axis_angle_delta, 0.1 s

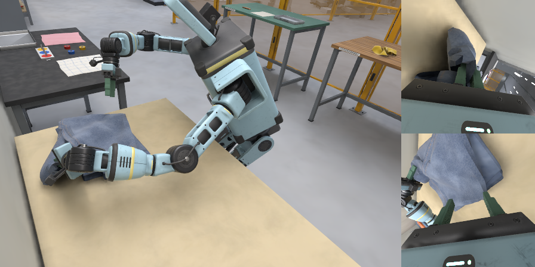R 566 19 179, 10 52 -85, -13 -84 -53, 67. L 722 352 94, 56 -63 -54, 36 -40 84, 10. Base. Camera 411 1120 750, -19 -79 -59, -98 19 6

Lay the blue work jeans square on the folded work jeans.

right position: 0.2 -0.2 -1.8; rotation: 0.83 0.18 0.52 3.1
left position: 0.0 0.1 0.0; rotation: 0.69 -0.55 0.46 0.2; gripper: 0.0
base: 0.0 0.0 0.0
